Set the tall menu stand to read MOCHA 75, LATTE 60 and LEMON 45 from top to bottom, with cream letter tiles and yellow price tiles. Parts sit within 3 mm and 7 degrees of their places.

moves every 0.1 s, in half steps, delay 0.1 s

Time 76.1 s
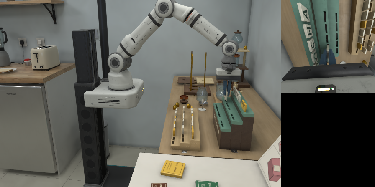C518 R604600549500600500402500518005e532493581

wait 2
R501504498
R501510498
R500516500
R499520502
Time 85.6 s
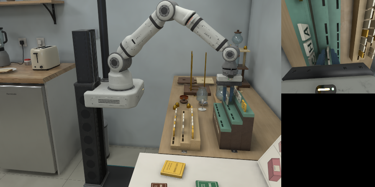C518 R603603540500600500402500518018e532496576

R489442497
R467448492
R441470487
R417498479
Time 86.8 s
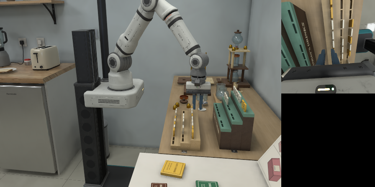C518 R562613531500600500402500518018e514485571

R478566496
R492548500
R498530499
hold
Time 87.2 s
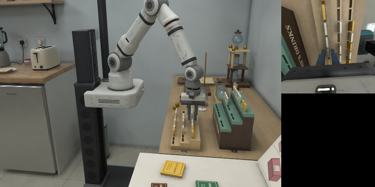C518 R558625530500600500402500517018e518490565

hold
hold
R500500500
R500500500500500500482
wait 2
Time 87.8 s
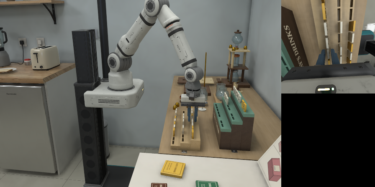C518 R558626530500600500402500517018e518491565

hold
hold
hold
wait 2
R500490500
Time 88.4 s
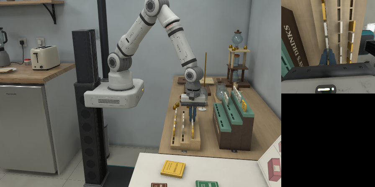C518 R558626530500600500402500517005e518491565

R500474500
R500452500
R506434500
R529422500
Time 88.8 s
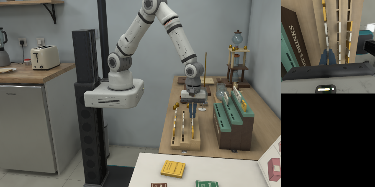C518 R558619529500600500402500517005e516489567

R551422503
R574434504
R587446503
R597458504
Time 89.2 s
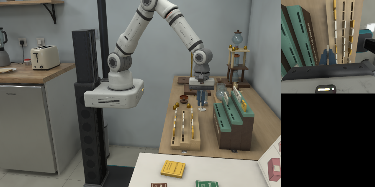C518 R570604530500600500402500517005e514484572

R601466505
R599476505
R593484503
R579494503
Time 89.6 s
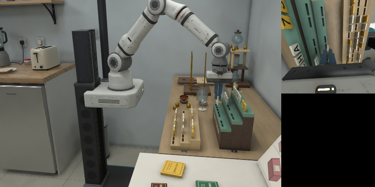C518 R590598531499600500402500517005e523489573

R562500502
R537508503
R516512501
R504510499
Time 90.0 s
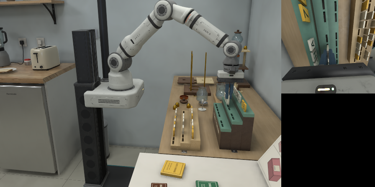C518 R601599531500600500402500517005e530496573

hold
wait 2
R498504499
R498512499
R500518500
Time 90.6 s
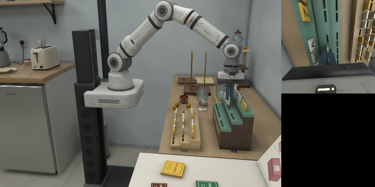C518 R601600531500600500402500518005e531497572

R500520500
R500520500
R500518500
R500512500
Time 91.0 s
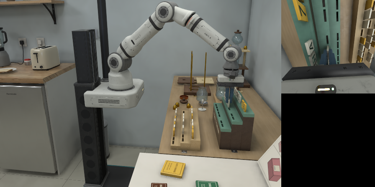C518 R601604531500600500402500517005e532499572

hold
hold
R499502502500500500513
hold
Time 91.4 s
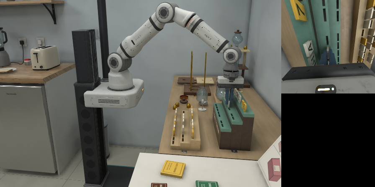C518 R601605531500600500402500517005e533499571

hold
hold
hold
hold
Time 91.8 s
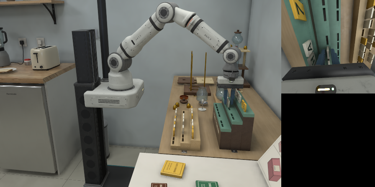C518 R601605531500600500402500517018e533499571

R500484500
R498470499
R494456498
R486454498
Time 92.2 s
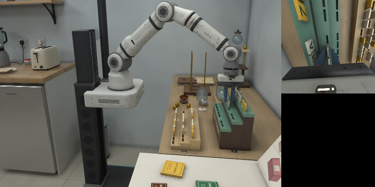C518 R601602531500600500402500517018e532498572

R457466496
R423484491
R397502488
R387516487
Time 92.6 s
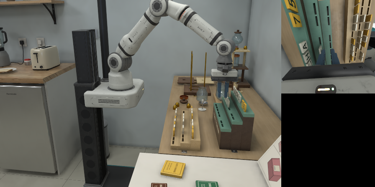C518 R590596530500600500402500518018e525491573

R385528488
R385536488
R386542489
R391550488
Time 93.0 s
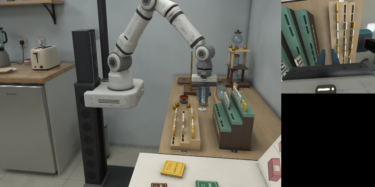C518 R567602527500600500402500517018e514484573

R395556489
R399564488
R409576489
R423584491
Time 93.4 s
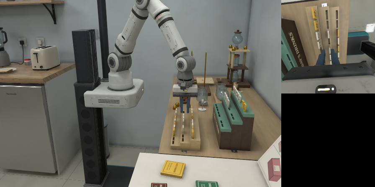C518 R546614525501600500402500518018e507482568

R447584495
R471574498
R489556501
R498536501
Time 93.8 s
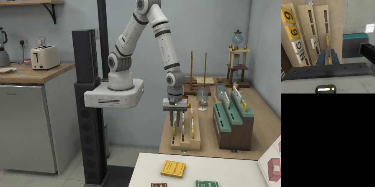C518 R536631525500600500402500517018e509489559

R500516500
hold
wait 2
R500500500500500500482
hold
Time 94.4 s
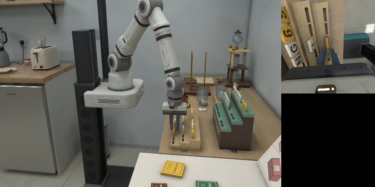C518 R536634524500600500402500517018e511492556

hold
hold
hold
hold
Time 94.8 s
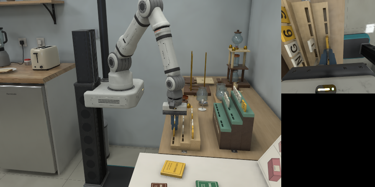C518 R536634524500600500402500517006e511492556

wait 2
R498488499
R498472499
R500448500
R504430501
